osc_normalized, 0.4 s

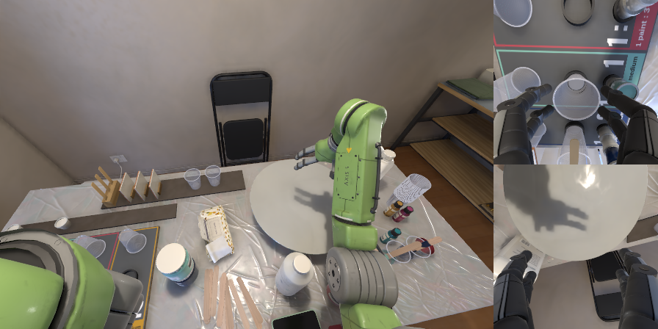R 553 -169 304, 34 2 -94, 0 100 2, 126, tips 18 -74 147, 18 74 147, -18 74 147, -18 -74 147. L 89 737 106, 0 0 -100, -96 -30 0, 73, tips 18 45 147, 18 -44 147, -18 -43 147, -18 44 147. Base. Camera 109 14 777, 65 9 -75, 14 -99 0

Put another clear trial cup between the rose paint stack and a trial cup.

[-0.002, 0.001, 0.001, 0.000, 0.000, 0.000, -1.00, 0.000, 0.000, 0.000, 0.000, 0.000, 0.000, 0.000, 0.000, 0.000, 0.000, 0.000, 0.000, 0.305, -0.239, 0.201, -0.007, 0.002, -0.040, -0.39, 0.000, 0.013, 0.000, 0.000, -0.012, 0.000, 0.000, -0.014, 0.000, 0.000, 0.013, 0.000, 0.000, 0.000, 0.000]
